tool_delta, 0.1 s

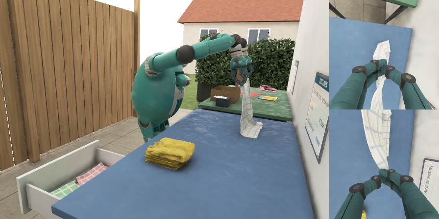R 436 163 1242, 25 96 -11, 87 -27 -41, 0, tips 0 -3 144, 12 -3 145, -12 3 146. L 568 162 1517, 27 96 -11, 86 -29 -42, 0, tips 0 0 144, 12 -2 146, -12 -2 146. Base. Camera 1290, 1 26 97, 100 -4 0

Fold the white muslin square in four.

R500468517504500500500t500519488i500486491m500484491 L499466516505500500501t500478485i500517491m500518490
